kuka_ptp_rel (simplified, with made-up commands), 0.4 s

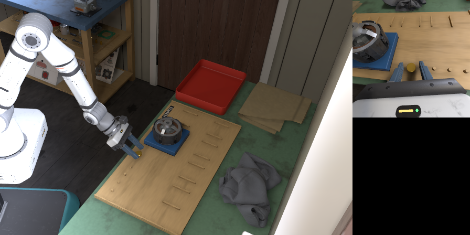R joints -4 26 135 -150 31 -12, 581 -24 38, 71 -21 -67, -29 -96 -1, 42. Torso joints 392. Base. Camera 683 -1056 1188, 3 73 -68, 100 1 5

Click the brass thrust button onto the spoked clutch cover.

PTP_REL {A1 0.04, A2 0.01, A3 -0.07, A4 0.01, A5 -0.03, A6 0.02}
GRIP(24.6)
